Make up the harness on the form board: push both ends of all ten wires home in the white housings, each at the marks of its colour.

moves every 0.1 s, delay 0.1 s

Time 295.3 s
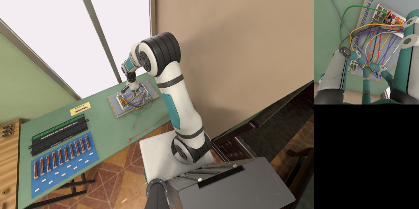C559 R456678379500600500484500599016t500483633i613464629m509513633r490513632l387463629e504547316

R499501442500463500500
R499501443499463500500
R499503444499464500500
R500508444499465500500
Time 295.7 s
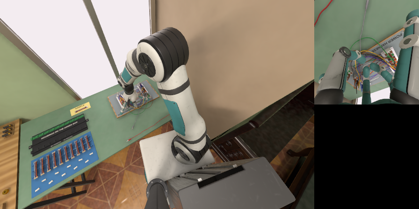C559 R455679354500600500434500575016t500483633i613464629m509513633r490513632l387463629e505541304

R500516446499467500500
R499526454500473500500
R499532464500480500500
R500530473499486500500
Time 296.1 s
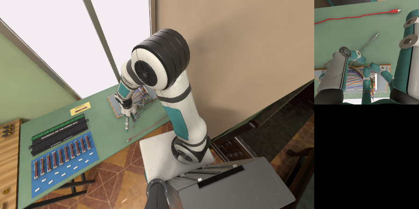C559 R455688333500600501408500538016t500483633i613464629m509513633r490513632l387463629e500542300

R501521482499491500500
R501510492
R501502498500499501500
hold
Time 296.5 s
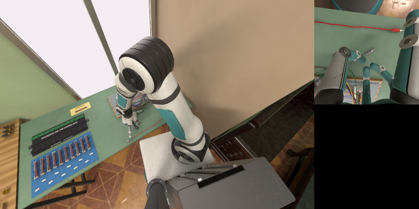C559 R455696326500600500404500527016t500483633i613464629m509513633r490513632l387463629e496544300

hold
R501517499500502500500
R501534499500503500500
R501534499
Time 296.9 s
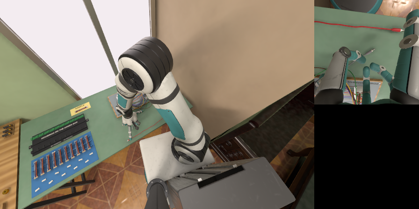C559 R454701326500600500404500529016t500483633i613464629m509513633r490513632l387463629e490548304

R500523499
R501512499
hold
hold
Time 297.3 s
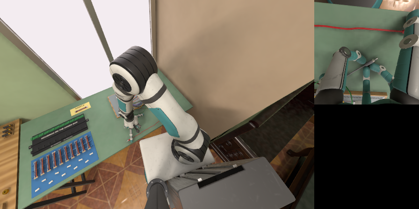C559 R454710326500600500404500529015t500484632i613464629m509512632r490512632l387463629e486553306

Rt500501501m499499501r501500501
Rt500504501m497497501r503497501
hold
Rt500505500m497496500r503496500
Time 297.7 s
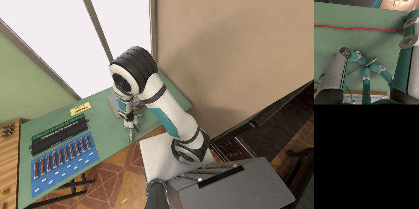C559 R454710326500600500404500529010t500487632i613464629m508510632r492511632l387463629e486553306

Rt500505500m497496500r503496500
Rt500499500m500501500r503496500
Rt500501500m499500500r501500500
Rt500504498i499500501m498497498r502498498l501501501
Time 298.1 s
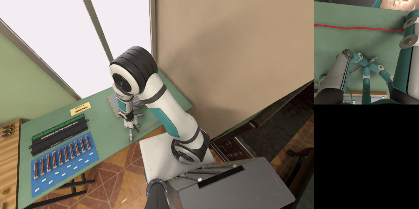C559 R454710326500600500404500529005t500489633i613464629m507509633r494508633l387463629e486552306

Rt500507496i495502505m496495496r503497496l504502504
Rt500507495i494502505m495494495r504495495l506502506
Rt500505497i494502505m496496497r503496497l506502505
Rt500505497i494502505m496495497l506502505
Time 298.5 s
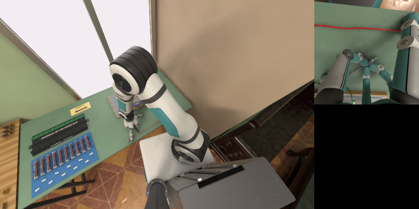C559 R454710326500600500404500529004t500491632i609465633m507509632r493508632l391465633e486553306

Rt500505496i494502505r504496496l506502505
Rt500503498i494502505m497496498r503498498l506502505
Ri496501503m497497498l505501504
R502499500500501500500i497501502l503501502
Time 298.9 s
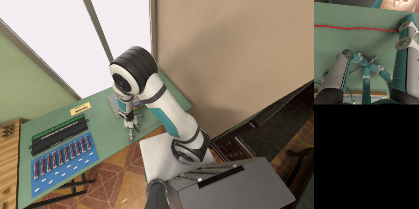C559 R454710326500600500404500529004t500491632i607465634m507509633r493508632l392465634e486552306

R502485500500502500500i498500501l502501502
R501472502500505499500i497501502l501500501
R498472506500516498500i496501503m497496497r503497497l502500501
R495481511499528496500t500504497i495502504l501500501
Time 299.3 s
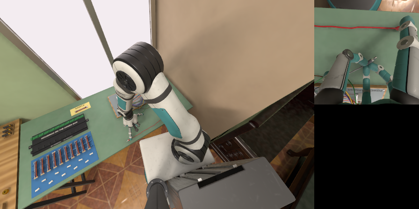C559 R454701328502600500409502541004t500491632i604466637m507509633r493508633l394466636e491547303

R494490514498534494500t500505496i495502504m496495496l502500501
R494497515498535494500r504496496
R494500514497535495500t500506495l501500500
R494500515497536495500i498500501m496495495r504496496
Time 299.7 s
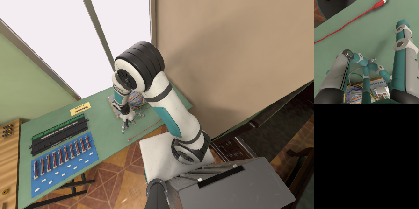C559 R451699334509599493442510581004t500491632i599468640m507508633r494507632l401467640e490550307

R495500515496536496500l499500499
R495500514495535497500i498501501
R495499514495535498500i497501502
R495499515495535498500
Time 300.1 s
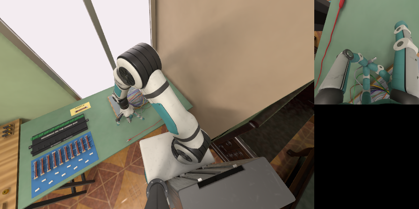C559 R448699340507598482493519598004t500491632i597469642m507508633r494507632l404469643e489555314

R495499515495535499500i497501502l496499497
R496500514494535500500
R496500514494535500500i499500500
R496500514494535501500
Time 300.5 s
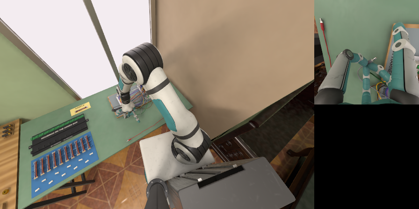C559 R445700346496596472544527586004t500491632i594470644m507508633r494507632l405469643e491558320

R496500515495535502500
R495501516496533503500i498501501
R492505518497522502500
R490509518499510501500
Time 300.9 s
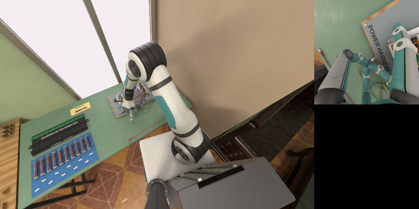C559 R442701353480594471576534556004t500491632i593470644m507508633r494507632l405469643e494560326

R494507511t500505496i498501501m496495496l496499497
R499502503500501500500t500504497m497496497r503497497
Rt500505497i498500500
Rt500505496m496495496r504496497
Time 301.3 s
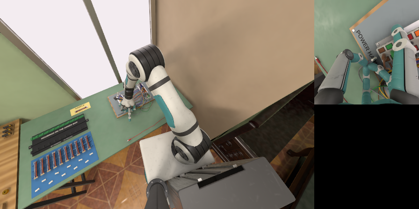C559 R440703356479593471578534553004t500491632i590470645m507508633r494507632l405469643e493563327

Rt500506495i499501500r504496496
R501500501t500506496
R500502506t500505497m496496497r503497497
R499501508t500505496m496496496r504496497
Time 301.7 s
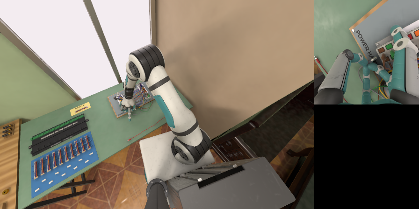C559 R440703357479593471577534554004t500491633i588470645m507508633r494507632l406469644e492563328

R497497504t500506495m496495495r504496496
R496494501t500507495m495494495r505495496
R497491502r505495495
R498491504
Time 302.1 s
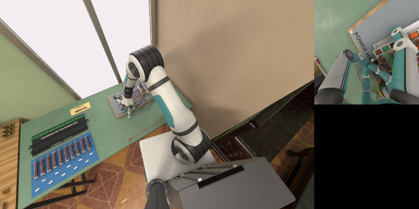C559 R438701358480593471577534553004t500491633i589471645m505510634r492507633l406469644e492563328

R498491505
R498492506
R498493506
R497494507
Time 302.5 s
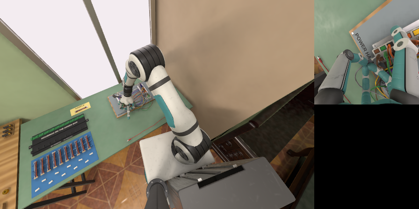C559 R438699360479593471578534553004t500491633i589471645m504510634r492507632l406469644e493563328

R498494507
R499495505r506496496
R500495504t500505496m497496497r505496497
R500496505
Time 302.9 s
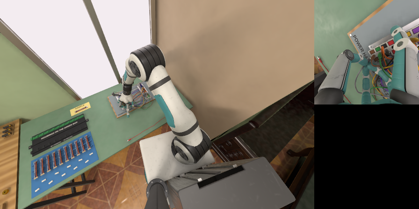C559 R437697362479593471578534553003t500491633i589471645m506507633r493507633l406469644e493563328

R499497505
R499499504m497496496
R499499504t500504497m498498497r504497497l495498496
R500494502501500500500i503499499l493498495
